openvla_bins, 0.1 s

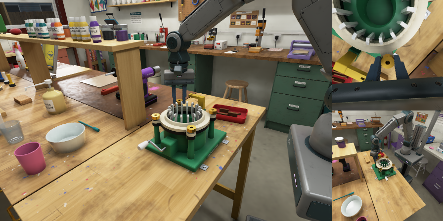R 52 -40 775, 4 89 44, -100 4 2, 26. Camera 1312, -4 -89 -44

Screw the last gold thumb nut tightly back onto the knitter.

128 128 128 130 168 148 0
